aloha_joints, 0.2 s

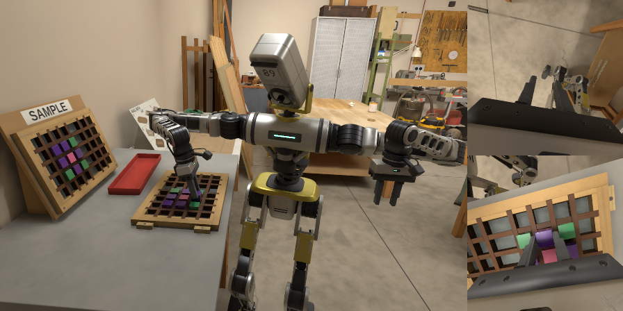R joints 79 86 -76 134 104 -85 -56, 286 -266 59, -7 25 -97, 97 24 -1, 31. L joints 131 94 -107 139 -72 108 60, 250 330 131, 0 0 -100, 21 -98 0, 35. Torso joints 356. Base. Camera 1110 129 536, -89 -28 -35, -31 95 3
[2.291, 1.633, -1.860, 2.420, -1.264, 1.881, 1.053, 0.32, 1.383, 1.495, -1.333, 2.331, 1.815, -1.479, -0.985, 0.28, 0.356, 0.000, 0.000, 0.000]

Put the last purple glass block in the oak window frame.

[2.291, 1.633, -1.860, 2.420, -1.265, 1.881, 1.053, 0.32, 1.371, 1.493, -1.341, 2.331, 1.802, -1.467, -0.997, 0.00, 0.356, 0.000, 0.000, 0.000]
